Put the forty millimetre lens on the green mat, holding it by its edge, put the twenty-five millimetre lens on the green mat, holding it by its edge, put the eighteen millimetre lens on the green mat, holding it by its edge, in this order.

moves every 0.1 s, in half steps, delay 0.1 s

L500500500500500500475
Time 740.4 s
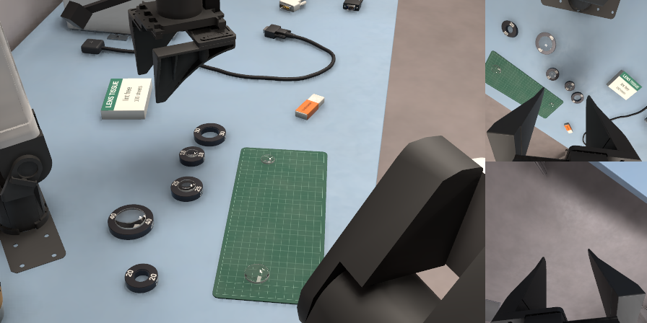C538 R562631328497600499456499590075 L466619445499600499456501590075

L496508490
L491522473
L482542448501500499500
L475560425
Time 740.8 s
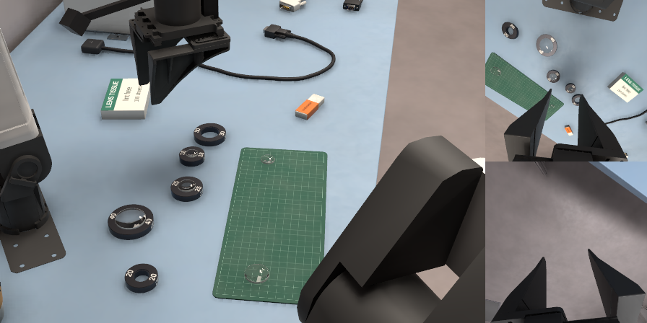C538 R562631328497600499456499590075 L465622442499600499456501590050

L471574415
L469584417
L473588430
L477584445504500499500
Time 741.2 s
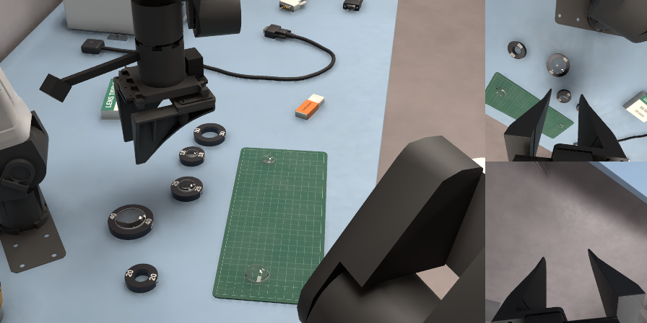C538 R562631328497600499456499590075 L461635427500600499456501590050

L482572465
L488556481503500503500
L493538493
hold
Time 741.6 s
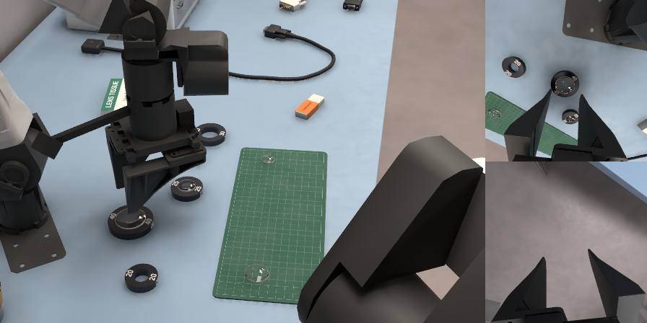C538 R562631328497600499456499590075 L458647420499600499456500590050

L496510501
hold
hold
L494510500
L494516497499500501500
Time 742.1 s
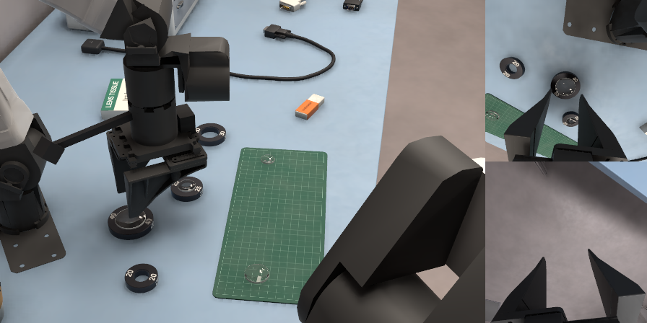C538 R562631328497600499456499590075 L458648420500600499456500590050

L494522497497500500500
L496524501
L497524503
L497522503
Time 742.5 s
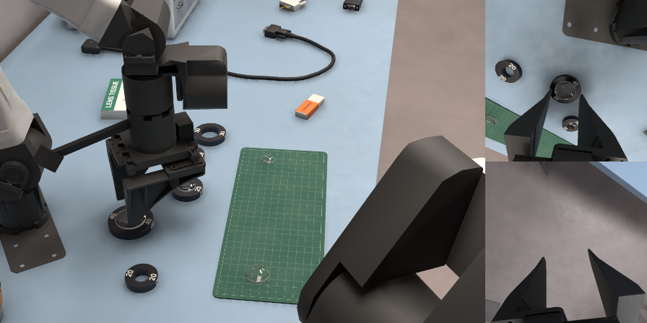C538 R562631328497600499456499590075 L458652420500600499456501590050

L497520500
L497518500
L497514500
hold
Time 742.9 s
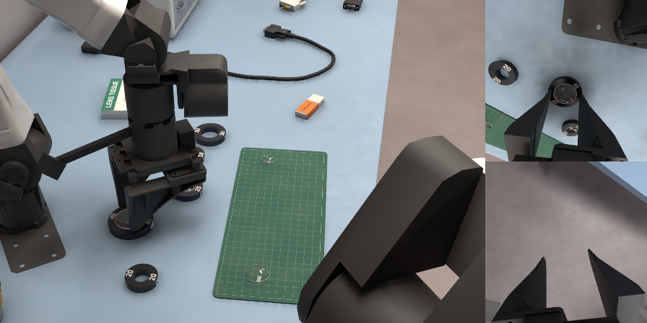C538 R562631328497600499456499590075 L458654420500600499456501590050

hold
L496508501499500501497
hold
hold
L496506501500500503497
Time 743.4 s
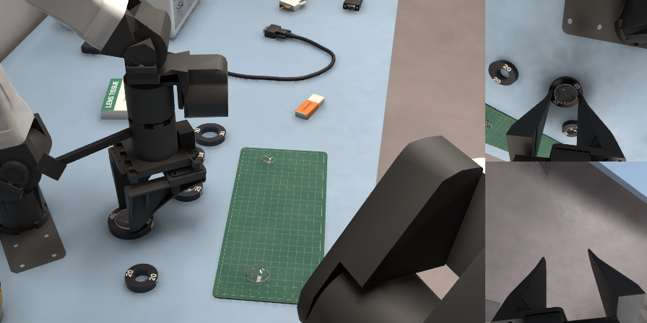C538 R562631328497600499456499590075 L458654420500600498456502590047

hold
L496506501500500503497
hold
L496506501499500501497
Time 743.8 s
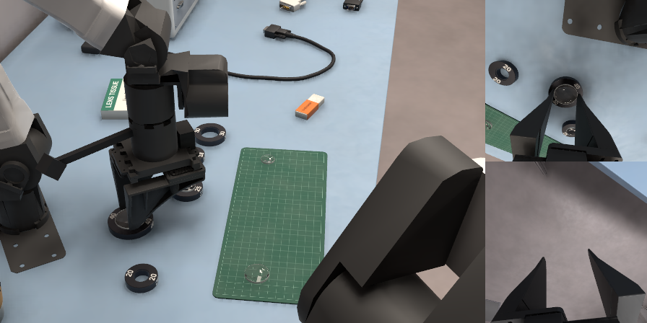C538 R562631328497600499456499590075 L458654420500600498456502590041

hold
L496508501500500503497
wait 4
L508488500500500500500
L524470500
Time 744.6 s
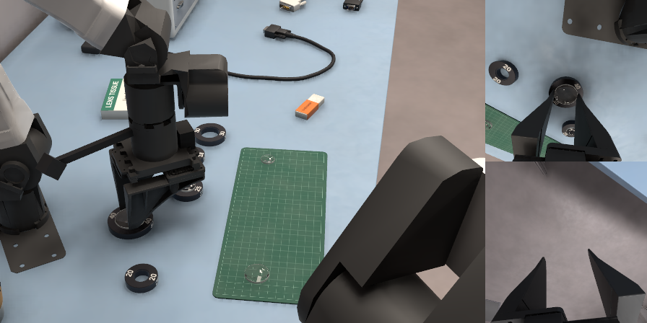C538 R562631328497600499456499590075 L458654420500600498456502590040

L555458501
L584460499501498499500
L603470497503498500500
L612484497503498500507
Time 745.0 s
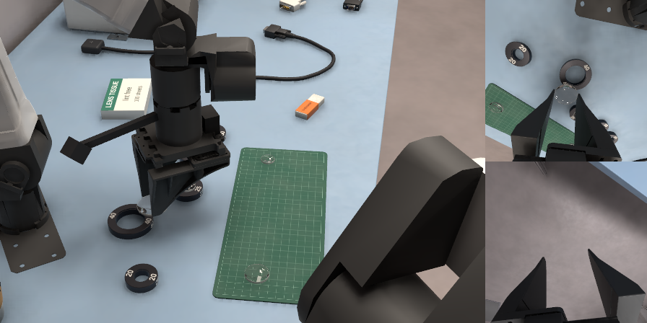C538 R562631328497600499456499590075 L468648420500600498456502590040

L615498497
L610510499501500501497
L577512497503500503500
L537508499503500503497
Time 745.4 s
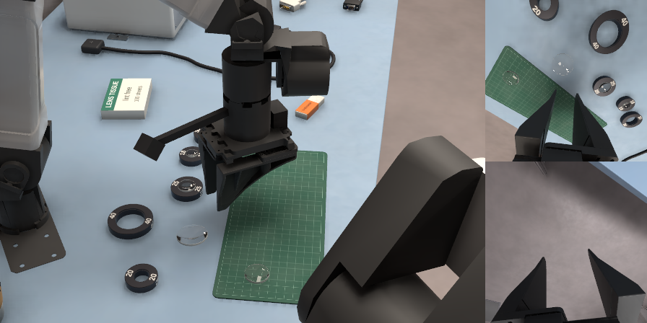C538 R562631328497600499456499590075 L489648420500600499456501590034

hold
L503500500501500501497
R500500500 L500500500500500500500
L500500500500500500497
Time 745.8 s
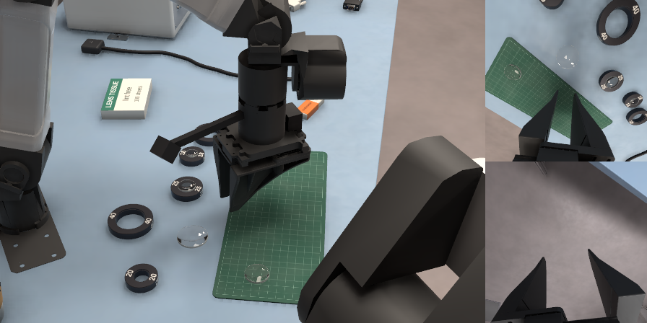C538 R562631328497600499456499590075 L491649420500600499455501590028

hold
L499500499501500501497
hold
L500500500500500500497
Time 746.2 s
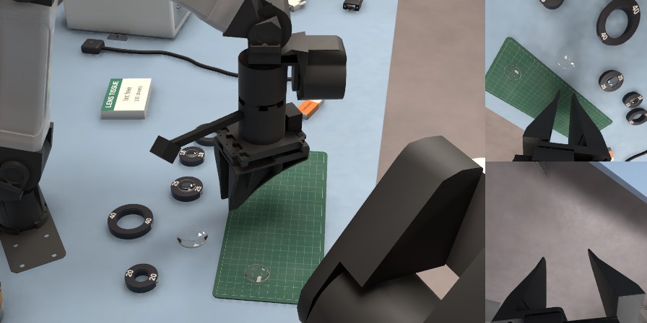C538 R562631328497600499456499590075 L491649420500600499455501590022

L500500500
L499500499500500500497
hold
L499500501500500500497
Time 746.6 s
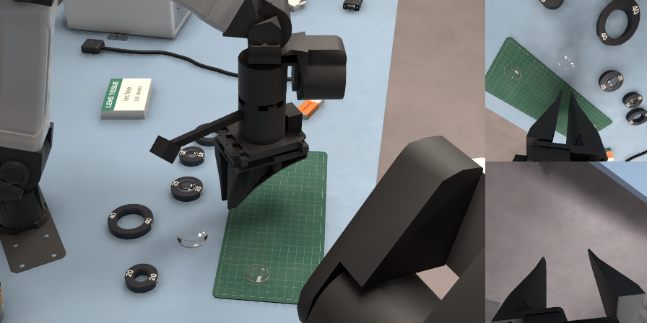C538 R562631328497600499456499590075 L491649420500600499455501589016

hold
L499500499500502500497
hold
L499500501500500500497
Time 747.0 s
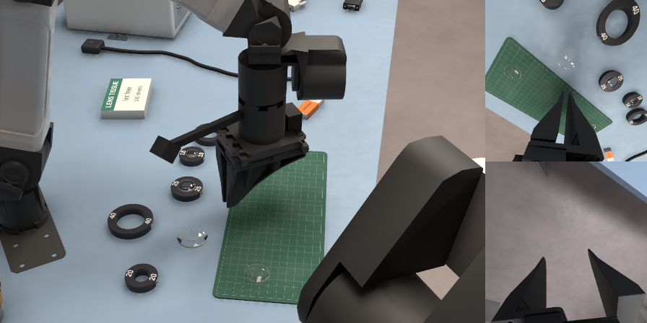C538 R562631328497600499456499590075 L491649420500600499456501590010

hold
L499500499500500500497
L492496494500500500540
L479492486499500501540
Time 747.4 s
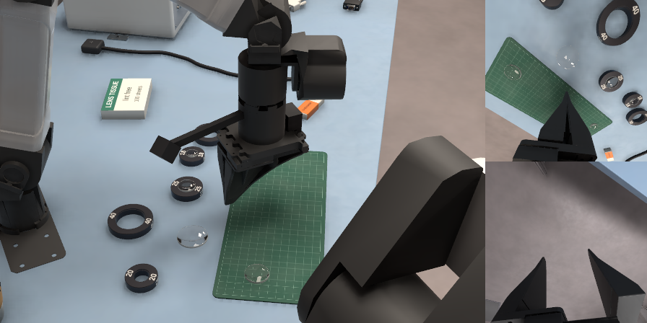C538 R562631328497600499456499590075 L491649420500600499455501590000

L466490475497500500540
L453496464499500499528
L449504463499500496500
L453512467
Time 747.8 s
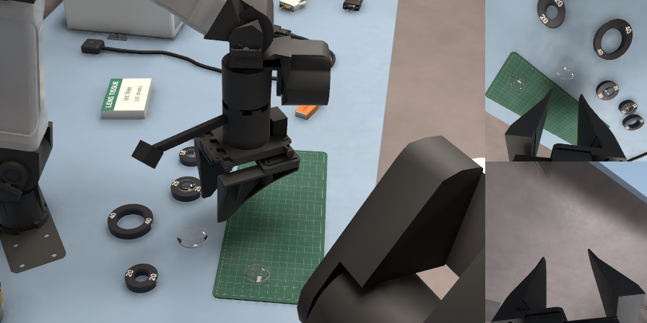C538 R562631328497600499456499590075 L485648416500600498455501589050

L464516476
L475518482499500499500
L486514488
hold
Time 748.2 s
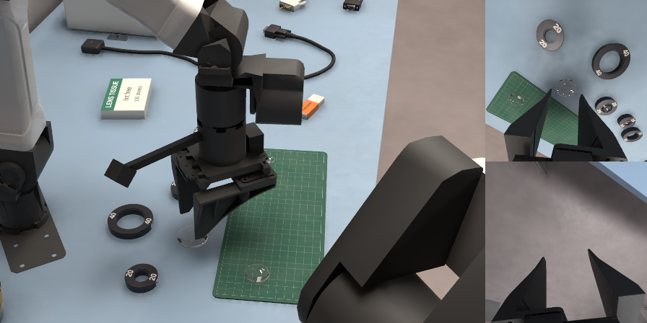C538 R562631328497600499456499590075 L479651412500600498455502590050

hold
hold
L494516500499500501500
L491528505497500503500
L491530505
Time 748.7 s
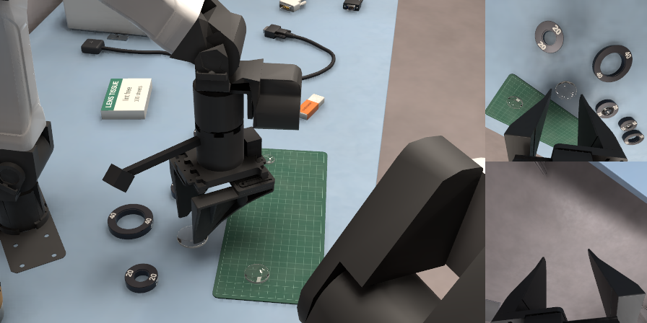C538 R562631328497600499456499590075 L479653412500600498455502589050

L496522504
L497518503
L496516501
L494514500
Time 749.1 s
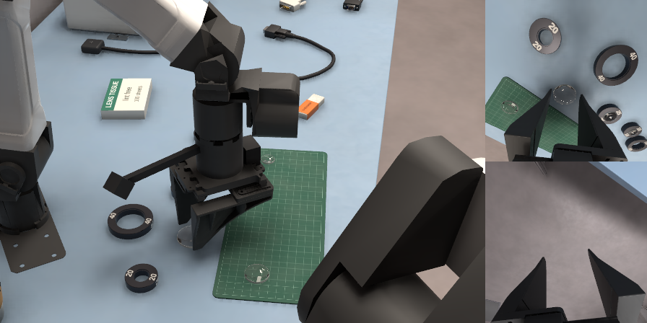C538 R562631328497600499456499590075 L478656412500600497455503590050

hold
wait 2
L497506500499500501497
hold
hold
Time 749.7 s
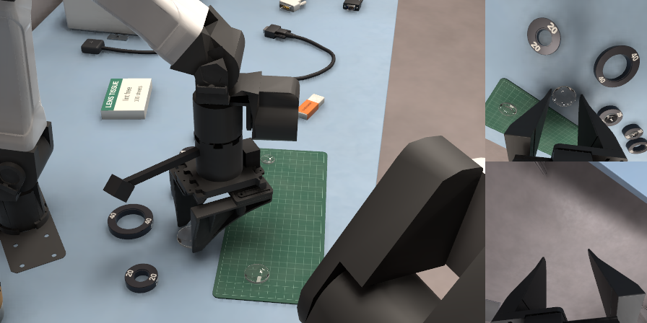C538 R562631328497600499456499590075 L478657412500600497455502589050

L494506500500500503497
hold
L496506501500500503497
hold
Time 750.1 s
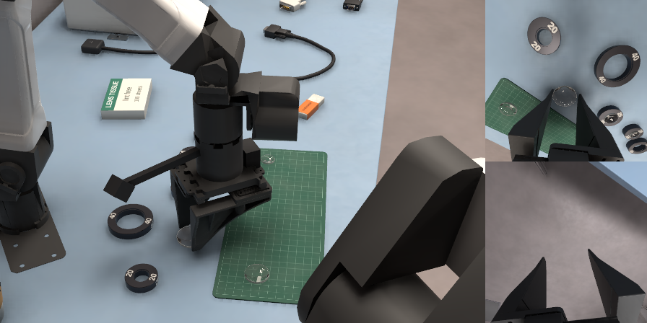C538 R562631328497600499456499590075 L478657412500600498456502590044

L496506498499500501497
hold
hold
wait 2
L507480502499500499500
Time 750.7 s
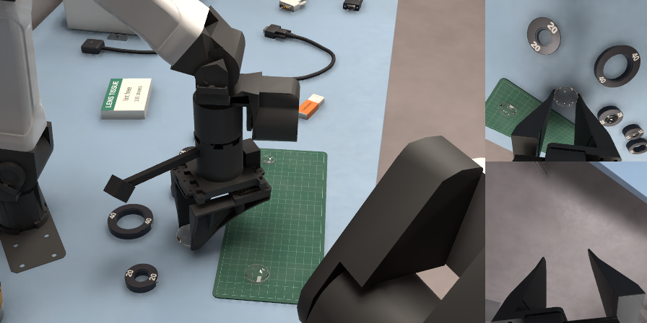C538 R562631328497600499456499590075 L478657412500600497456502590040

L521456505
L553448513500500497497
L584458523500500497500
L599488531501500499500
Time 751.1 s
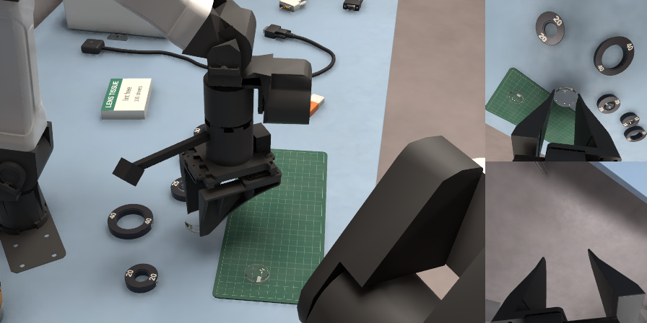C538 R562631328497600499456499590075 L484650414501600498456502590040

L595516532
L570534525
L540542517501500501500
L515538511501500501500
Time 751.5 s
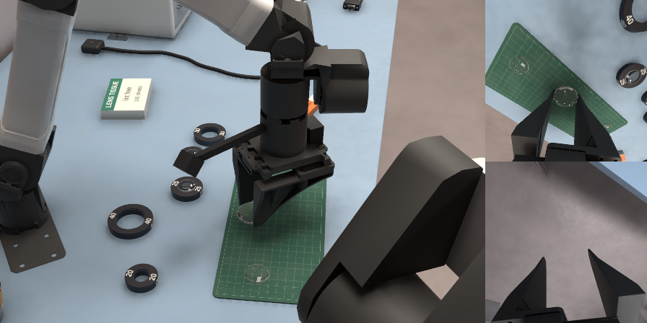C538 R562631328497600499456499590075 L499653418501600498456502590040

L505530506501500501500
L498520507
L493514507501500504500
hold
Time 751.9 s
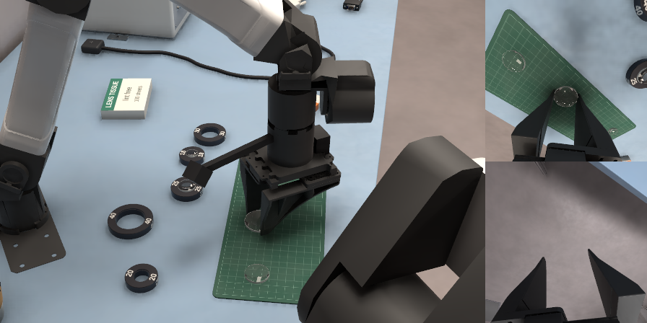C538 R562631328497600499456499590075 L500656419501600498456502590040

hold
L493512507501500504511
hold
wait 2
L493498510501500501500
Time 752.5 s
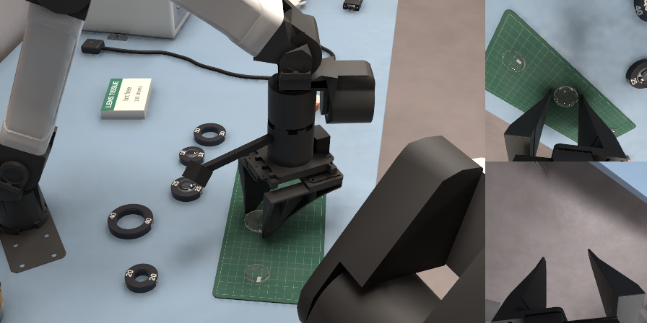C538 R562631328497600499456499590075 L500656419501600498456502590051

L492470512501500499500
L474450524501500499497
L445442543501500499500
L424454562503500497497
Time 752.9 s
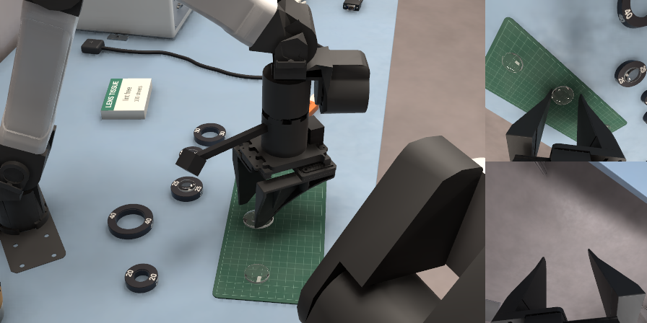C538 R562631328497600499456499590075 L497652421500600498455502589048

L409472570
L413492564501500499497
L421508556
L439518543501500501497
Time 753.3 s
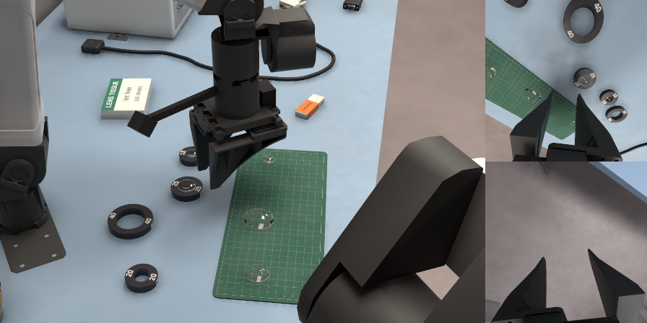C538 R562631328497600499456499590075 L482647433502600499455502589042

L461520528
L478516515501502499497
L488510508
hold
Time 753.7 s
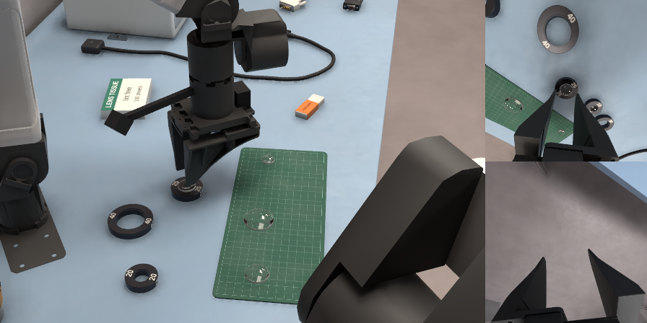C538 R562631328497600499456499590075 L476651437501600499456501590036

hold
hold
L497514503500500500500
L499526501499500501500
L497528500
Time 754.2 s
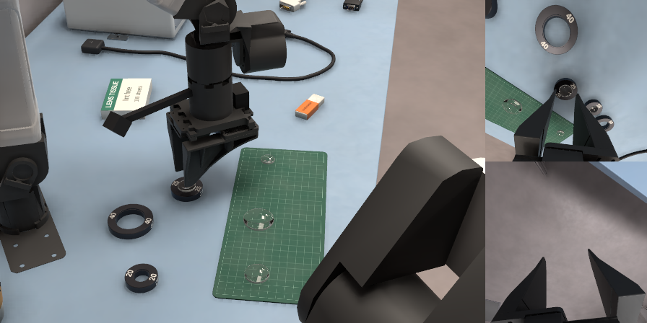C538 R562631328497600499456499590075 L475652437501600499456501590036

L496524501
hold
L496512501498500504500
hold
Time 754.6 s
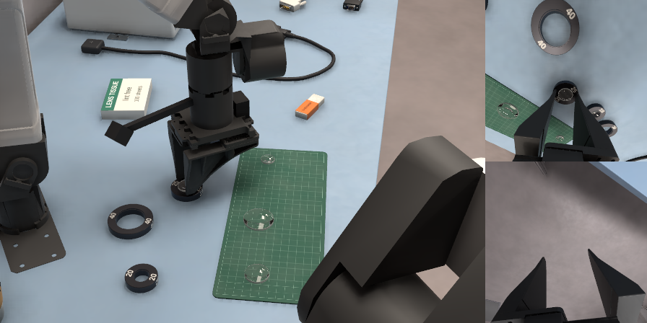C538 R562631328497600499456499590075 L475655437501600499456501590036

hold
L497508500500500503497
hold
L497508500497500503497
hold
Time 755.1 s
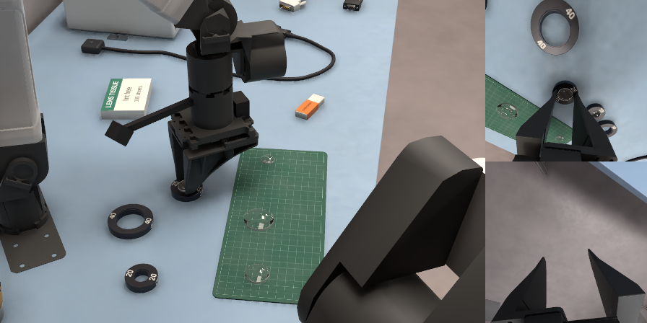C538 R562631328497600499456499590075 L475655437501600500456501590033

L497508500499500501497
hold
L497508500500500503497
hold
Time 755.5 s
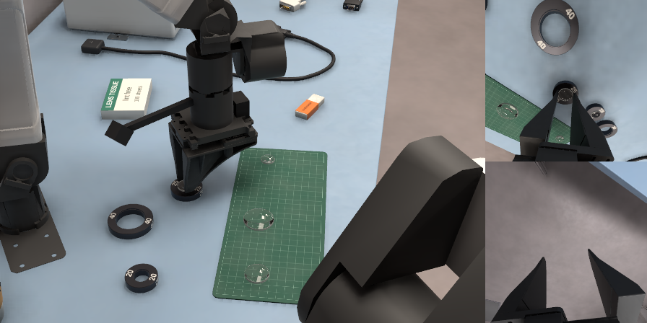C538 R562631328497600499456499590075 L475655437501600499456501590027

L497508500499498501497
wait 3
L508486500
L523466501
L561456507
L596464512
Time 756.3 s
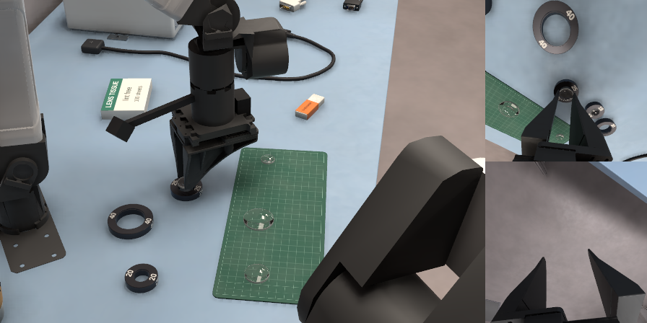C538 R562631328497600499456499590075 L476652437500600499456501590025

L614490514500500497500
L608514514
L582534509499500499500
L555542504
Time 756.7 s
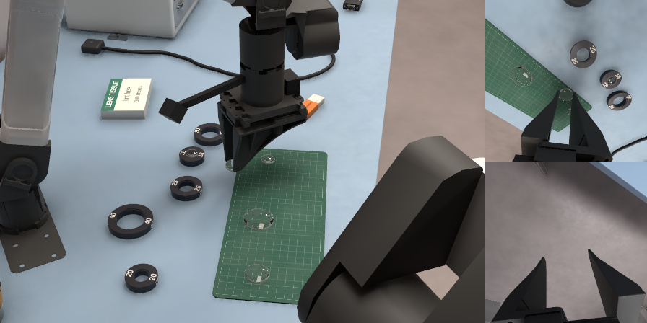C538 R562631328497600499456499590075 L495649441502600499456501590025

L523540498497500503500
L506532495498500504500
L503520494
hold
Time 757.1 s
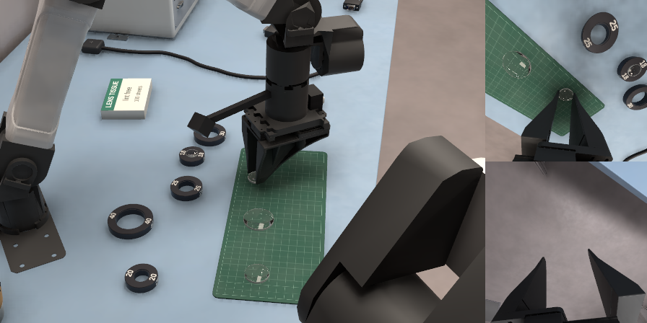C538 R562631328497600499456499590075 L500656442500600499455501589025

hold
L500500500500500500500
hold
hold
hold
L501502499500500500511
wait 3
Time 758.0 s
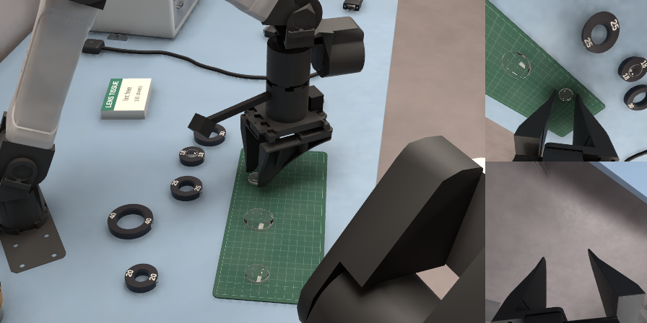C538 R562631328497600499456499590075 L500656442500600499455501589036

L499492501
L495474507500500497500
L484456515499500496497
L458446531500500497500
L430450545500500497497
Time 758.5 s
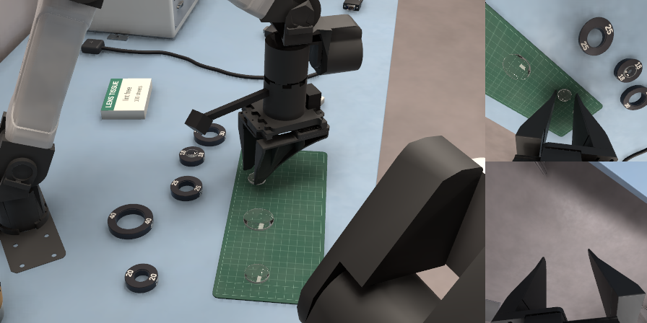C538 R562631328497600499456499590075 L498653442499600498455501590033

L413470553502500496500
L409490552
L422506542
L439516532
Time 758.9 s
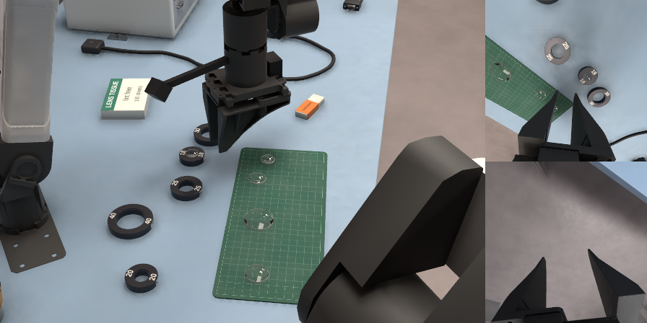C538 R562631328497600499456499590075 L485647452501600500455501589030

L461520520
L478518512500500497500
hold
hold
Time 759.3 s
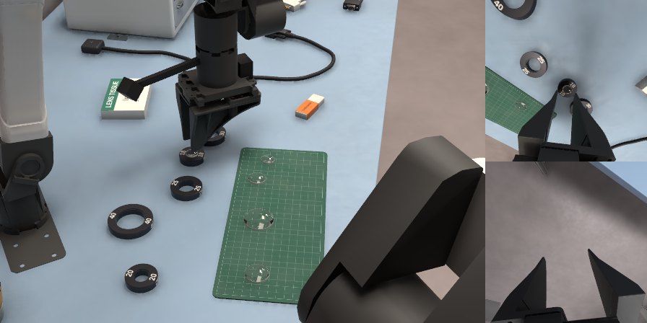C538 R562631328497600499456499590075 L476651456500600499456501590030

hold
L497512500500500500500
L496526498501500501500
L496528498
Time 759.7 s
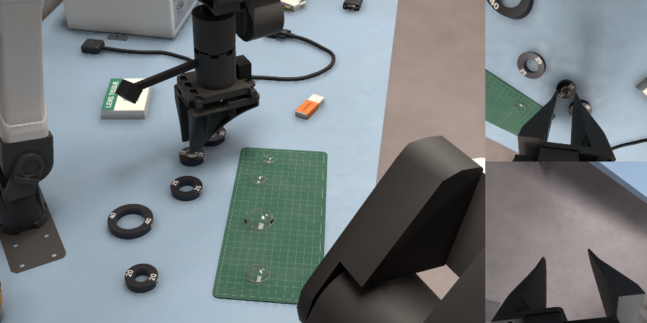C538 R562631328497600499456499590075 L476652456501600499455501589030

L497524500
L496518498
hold
hold
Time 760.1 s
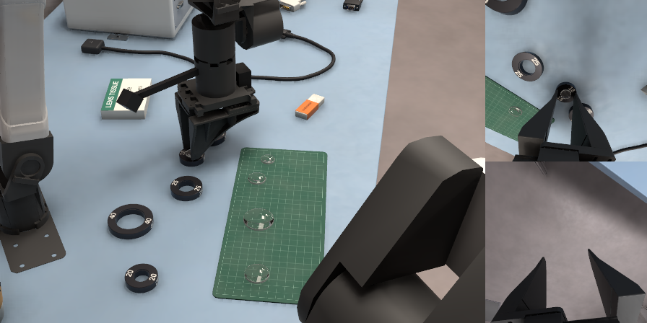C538 R562631328497600499456499590075 L476655456501600500456500590030

L493510498498500504497
hold
L494510497498500504497
hold
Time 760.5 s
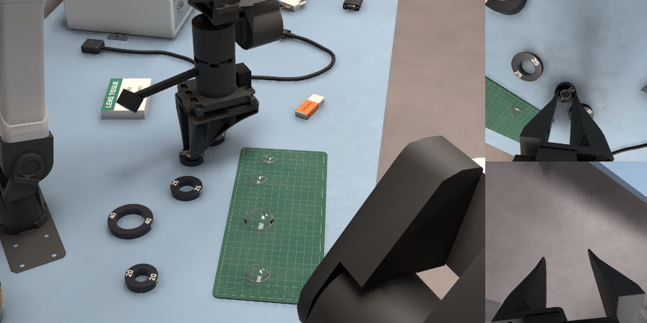C538 R562631328497600499456499590075 L476655457501600500455500589025

L496510496500500503497
hold
L494510497497500503497
hold
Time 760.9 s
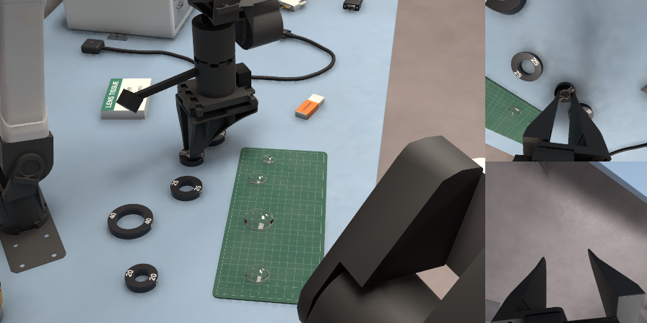C538 R562631328497600499456499590075 L476655457501600500455500589019

L496510496498500504497
hold
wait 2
L509486492500500500500
L525462483
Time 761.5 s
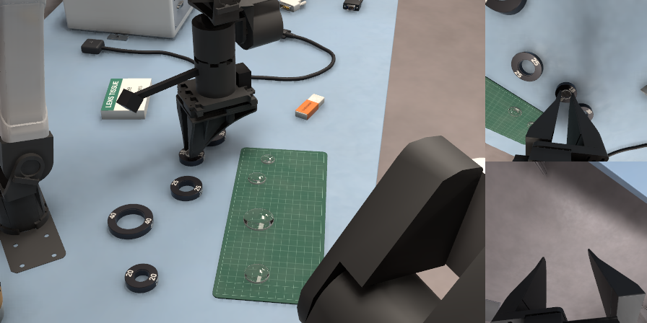C538 R562631328497600499456499590075 L476655456501600500455500590018

L552454462
L580460445
L596480430500500500500
L599496425499500501500
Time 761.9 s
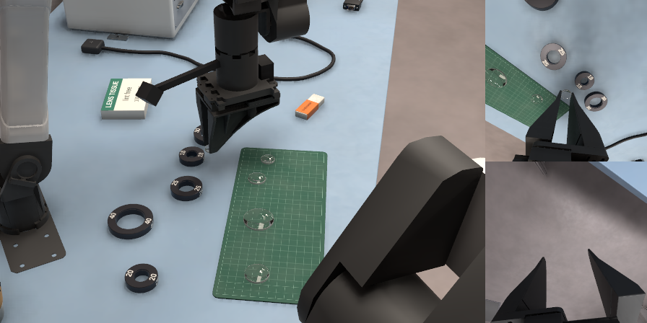C538 R562631328497600499456499590075 L487648449502600500456501590018

L596514427499500501500
L589528431499500499500
L567536446
L545540461499500501500
